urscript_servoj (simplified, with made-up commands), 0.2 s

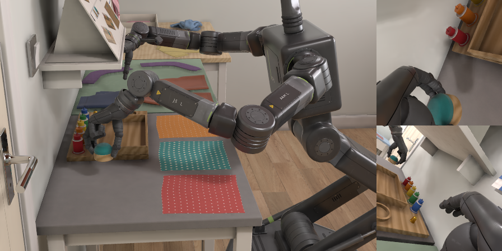R joints 80 54 -55 72 132 -57 -63, 641 -259 910, 27 50 -82, 39 72 57, 96, tips 15 -12 123, 21 106 124, 4 106 125, -13 107 122, -28 104 102. L joints 84 48 -55 82 59 -70 -6, 674 333 863, 15 28 -95, -88 47 -1, 44, tips 15 -14 125, 23 -74 126, 7 -74 126, -10 -43 56, -22 -42 51. Torso joints 156. Base. Camera 580 1683 1478, -9 -92 -38, -99 10 0
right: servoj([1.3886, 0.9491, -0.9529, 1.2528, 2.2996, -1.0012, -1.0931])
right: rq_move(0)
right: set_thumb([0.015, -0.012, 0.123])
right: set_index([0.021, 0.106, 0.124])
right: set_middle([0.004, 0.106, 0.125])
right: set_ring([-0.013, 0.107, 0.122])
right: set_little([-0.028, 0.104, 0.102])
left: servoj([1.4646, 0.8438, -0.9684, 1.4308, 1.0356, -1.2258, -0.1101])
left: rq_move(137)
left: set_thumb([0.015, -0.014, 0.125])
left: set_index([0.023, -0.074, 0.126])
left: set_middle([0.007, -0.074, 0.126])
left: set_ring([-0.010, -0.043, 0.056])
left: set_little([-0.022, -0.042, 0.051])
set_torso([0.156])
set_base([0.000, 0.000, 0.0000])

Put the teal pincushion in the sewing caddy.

right: servoj([1.3897, 0.9492, -0.9531, 1.2533, 2.2989, -1.0009, -1.0921])
left: servoj([1.4646, 0.8586, -0.9936, 1.5937, 1.0362, -1.2738, -0.0088])
left: rq_move(175)
left: set_thumb([0.016, -0.033, 0.122])
left: set_index([0.022, -0.065, 0.124])
left: set_middle([0.006, -0.064, 0.123])
left: set_little([-0.021, -0.041, 0.052])
set_base([0.000, 0.000, 0.0003])
